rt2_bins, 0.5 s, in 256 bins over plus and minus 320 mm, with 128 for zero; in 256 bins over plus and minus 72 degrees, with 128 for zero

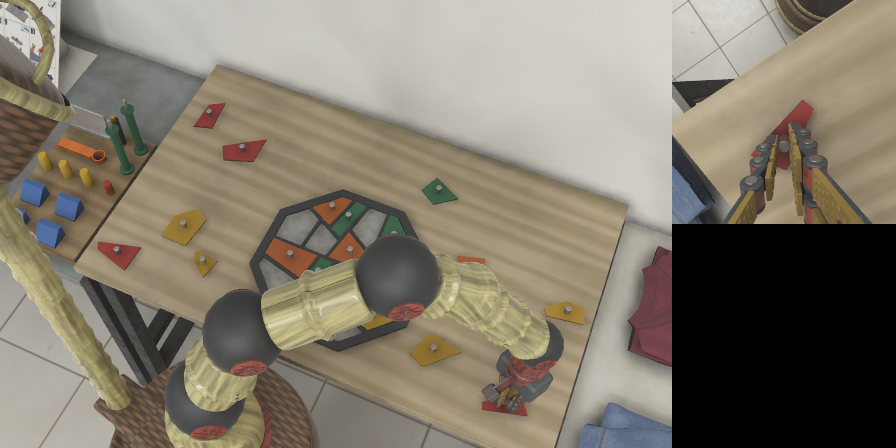R 435 -383 29, 0 0 -100, 30 95 0, 12. Base. Camera -194 -434 1550, 42 32 -85, 59 -81 -1

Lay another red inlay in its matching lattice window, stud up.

0 128 131 138 128 128 129 255 128 128 128
